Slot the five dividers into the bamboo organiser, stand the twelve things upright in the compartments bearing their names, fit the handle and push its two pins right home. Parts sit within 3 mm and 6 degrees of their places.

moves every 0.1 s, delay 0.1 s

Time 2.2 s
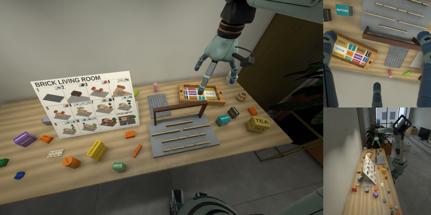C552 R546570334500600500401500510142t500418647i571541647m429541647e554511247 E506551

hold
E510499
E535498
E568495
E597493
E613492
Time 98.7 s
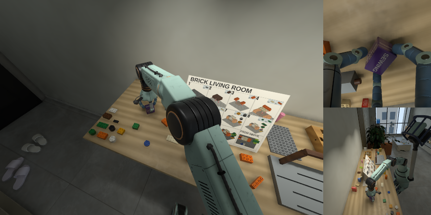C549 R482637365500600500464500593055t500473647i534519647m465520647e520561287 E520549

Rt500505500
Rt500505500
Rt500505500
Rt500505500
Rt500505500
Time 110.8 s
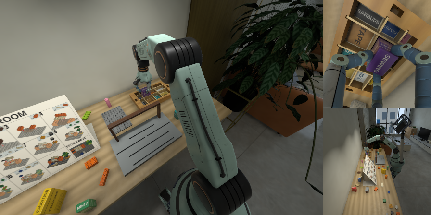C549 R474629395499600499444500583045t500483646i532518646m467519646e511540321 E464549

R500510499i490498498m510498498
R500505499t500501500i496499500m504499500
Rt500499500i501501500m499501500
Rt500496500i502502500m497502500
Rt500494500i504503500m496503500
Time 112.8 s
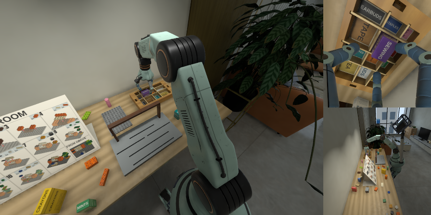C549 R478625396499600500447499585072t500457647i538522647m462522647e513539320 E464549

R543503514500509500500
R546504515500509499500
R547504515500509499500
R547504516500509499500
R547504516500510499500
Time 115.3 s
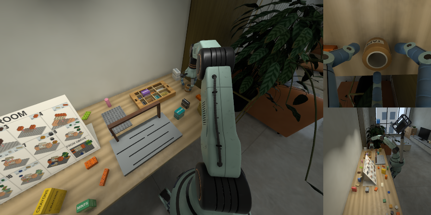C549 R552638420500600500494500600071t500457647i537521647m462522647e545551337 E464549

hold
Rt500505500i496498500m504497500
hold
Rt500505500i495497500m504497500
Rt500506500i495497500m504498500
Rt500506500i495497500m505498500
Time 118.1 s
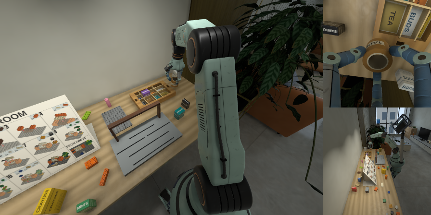C549 R521614404500600501470499595049t500469646i528516646m471517646e532533321 E464549

R452498477500489501500
R453502476500490500500
R454505476499490500500
R455508478499490501500
R457511480500491501500
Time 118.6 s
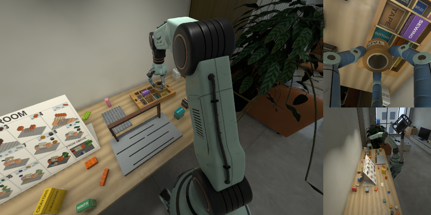C549 R495614391500600500452500587049t500469646i528516646m471517646e523529312 E464549

R467510484500493500500
R478507489500495500500
R489504494
R497501498499499501500
hold
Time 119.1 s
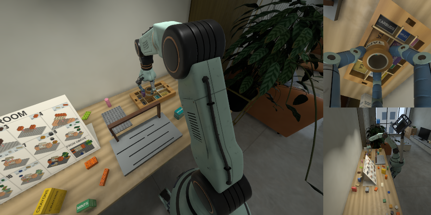C549 R481618385500600500443500582049t500469646i528516646m471517646e517529310 E464549

hold
R499509501501500500500
R499518501
R500523500
R500524500
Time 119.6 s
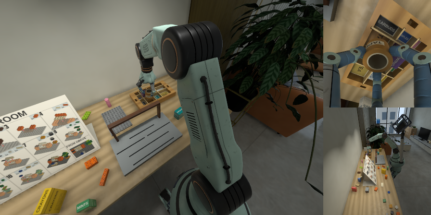C549 R481624385500600501443499582049t500469646i528516646m471517646e516530311 E464549

R500523500
R500520500
R500514500
R500510500t500507498i492495498m509496497
R500505500t500502499i497498499m503499499
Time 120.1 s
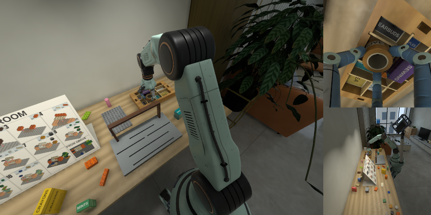C549 R481634385500600501443499582049t500469646i528516646m471517646e515533314 E464549

R500502500500500499500t500499500i501501500m499500500
R500502500t500497500i503502500m497501500
Rt500495500i504502500m496502500
Rt500493500i506503500m495503500
Rt500495500i506504500
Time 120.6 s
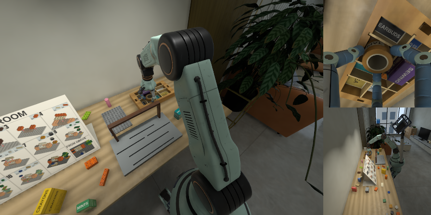C549 R481635385501600501443500582056t500465646i530517646m468519646e514533314 E464549

Ri506503501m498501500
Ri504503501
Rm501500500
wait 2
R500488500m501499500
R501477499t500493500i508505500m495503500
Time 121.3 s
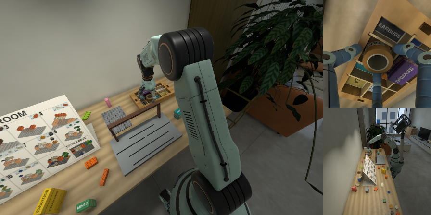C549 R481634385501600501443500582064t500461647i536521647m466520646e514533314 E464549

R507477495500499500500t500491500i507504500m493504500
R516484490i504502500m493504500
R529493482500498500500
R539499476500496500500
R544502472499496500500
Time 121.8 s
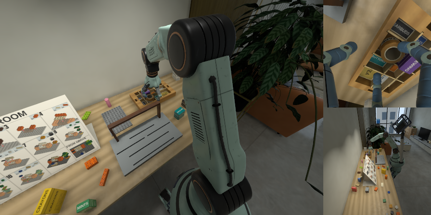C549 R491626379500600501441499581080t500452647i542524647m459524646e520526307 E464549

R546502471499496500500
R546503471499496500500
R546503470499496499500
R545503471499496499500
R542502473500496499500
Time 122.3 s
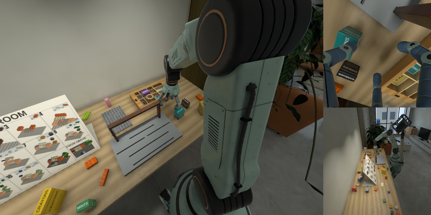C549 R516627363500600500434499576080t500452647i542524647m459524646e530517293 E464549

R533502479500497499500
R523501485499498499500
R512501493
hold
hold
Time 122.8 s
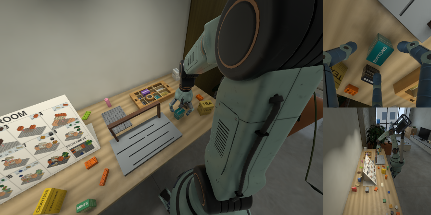C549 R529628354500600500431500573080t500452647i542524647m459524646e534513285 E464549

hold
R501508501500502500500
R501516502500504501500
R500518502
R500515501
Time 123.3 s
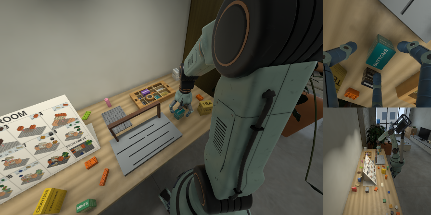C549 R529633355499600500434500575080t500452647i542524647m459524646e534514288 E464549

R500509500
R500503500
hold
Rt500505500i496497500m504497500
hold
Rt500505500i496497500m504497500
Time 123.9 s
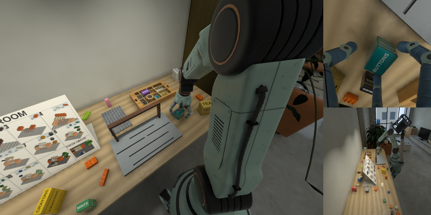C549 R529636355499600500434500575079t500453647i541524647m459524646e534515291 E464549

Rt500505500i495498500m504498500
Rt500505500i495498500m504498500
Rt500505500i495498500m504498500
Rt500505500i495497500m504498500
Rt500505500i495497500m504498500
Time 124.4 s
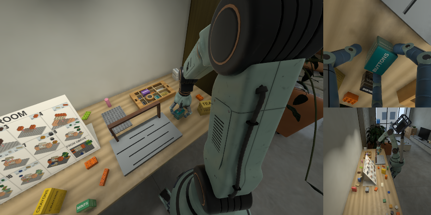C549 R529636355499600500434500575063t500461647i534520647m465520646e534515291 E464549

Rt500505500i500500499m500501500
Rt500505500i500501499m500501500
Rt500505500
Rt500505500
Rt500505500i500500501
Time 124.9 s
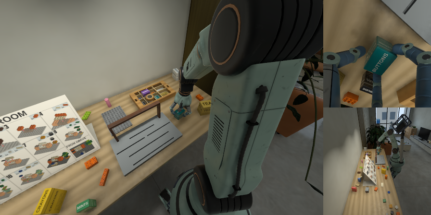C549 R529636355499600500434500575058t500469647i534520646m465520647e534515291 E464549

Rt500505500i500500501
Rt500505500
Rt500505500
Rt500505500i500500499
Rt500505500
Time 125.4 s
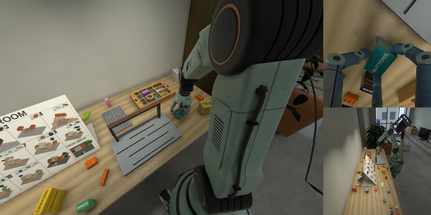C549 R529636355499600500434500575053t500477647i534520647m465520647e534515291 E464549

Rt500501500i499499499
Rt500502499i494497499m505497499
Rt500505497i490494498m509494498
Rt500507496i487493497m512493497
hold
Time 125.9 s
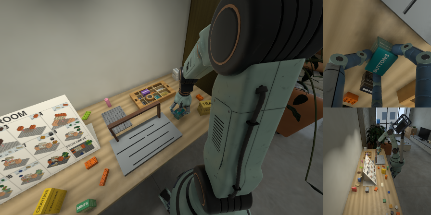C549 R529636355499600500434500575047t500481646i533518646m467518646e534515291 E464549

hold
R500488500t500505498
R499476501500499500500
R494472506500494500500m512495497
R488475513500487499500
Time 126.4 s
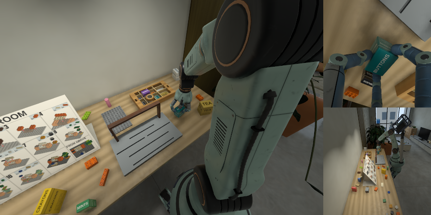C549 R529629356499600500433500574046t500482645i532518646m467518646e534514287 E464549

R481482522500478500500
R476490527500470500500
R474494529500468500500
R473494531500468500500
R473493531500468500500
